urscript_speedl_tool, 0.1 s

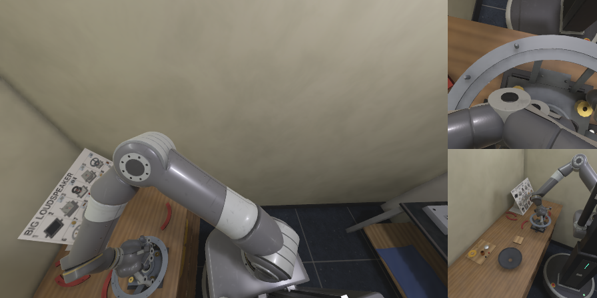R -297 794 81, 38 92 13, 21 5 -98, 35, tips 0 29 122, 30 -53 60, 0 87 178, -30 -54 58. Base. Camera 865, 0 75 66, 100 0 0

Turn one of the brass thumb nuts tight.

speedl(in_tool([-0.054, -0.008, -0.015, 0.00, 0.00, 0.00]), a=5)
rq_move(197)
set_thumb([0.000, -0.006, -0.031])
set_index([0.000, 0.000, 0.000])
set_middle([0.000, 0.000, 0.000])
set_ring([0.000, 0.000, 0.000])
set_base([0.000, 0.000, 0.00])
